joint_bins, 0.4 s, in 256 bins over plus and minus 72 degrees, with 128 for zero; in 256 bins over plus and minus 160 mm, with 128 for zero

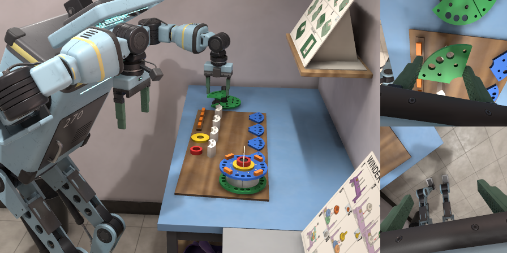R joints 152 43 -90 113 -60 100 -107, 410 -175 313, 0 0 -100, 0 -100 0, 110. L joints 108 100 -79 105 92 -88 105, 351 590 109, 0 0 -100, 98 19 0, 69. Torso joints 365. Base. Camera 1046 -1215 841, -38 83 -42, 91 41 0

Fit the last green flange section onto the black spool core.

128 128 128 128 128 128 128 255 128 139 124 106 131 131 157 147 129 128 128 128
